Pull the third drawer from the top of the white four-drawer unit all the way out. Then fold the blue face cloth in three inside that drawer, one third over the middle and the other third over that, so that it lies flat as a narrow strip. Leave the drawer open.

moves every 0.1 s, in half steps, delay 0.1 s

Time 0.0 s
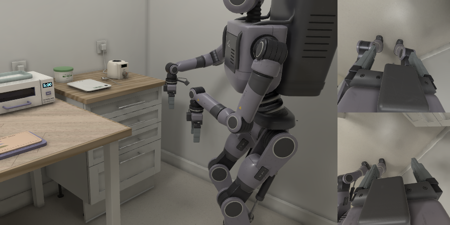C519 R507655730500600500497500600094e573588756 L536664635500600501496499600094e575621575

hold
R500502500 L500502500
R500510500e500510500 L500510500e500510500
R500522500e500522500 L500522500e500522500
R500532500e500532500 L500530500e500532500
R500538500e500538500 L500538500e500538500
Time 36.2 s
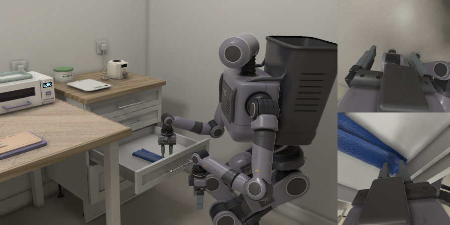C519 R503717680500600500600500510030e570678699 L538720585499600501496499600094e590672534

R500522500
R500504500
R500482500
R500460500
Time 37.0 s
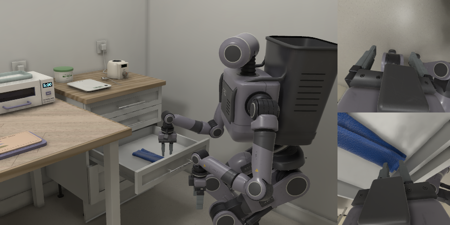C519 R502706680499600500599501510030e564675707 L538720585500600501496499600094e590672534

R502418520500500498540e429424630
R503414526500500498540e438416604
R502416530500500498540e452418583
R501434524500500498534e467436558
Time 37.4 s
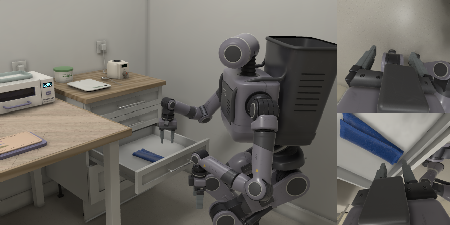C519 R503688684499600501599501510070e551658730 L538720585500600501496499600094e590672534

R500456516e480458535
R499478508e490480517
hold
R500500500
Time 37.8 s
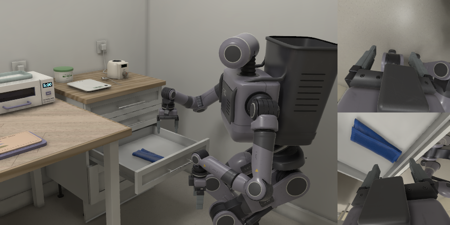C519 R503679687500600500599500510094e548653735 L538720585500600501496499600094e590672534

hold
hold
hold
hold
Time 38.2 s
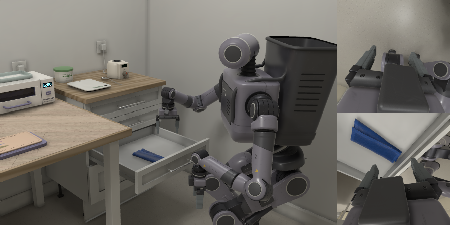C519 R503679687500600500599500510094e548653735 L538720585499600501496499600094e590672534

hold
hold
hold
hold
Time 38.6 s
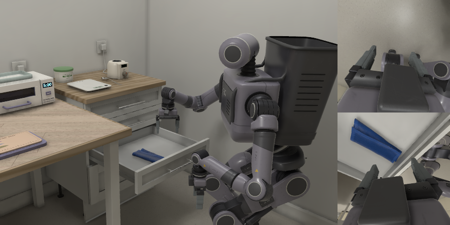C519 R503680687500600500599500510094e548653735 L538720585500600501496499600094e590672534

done
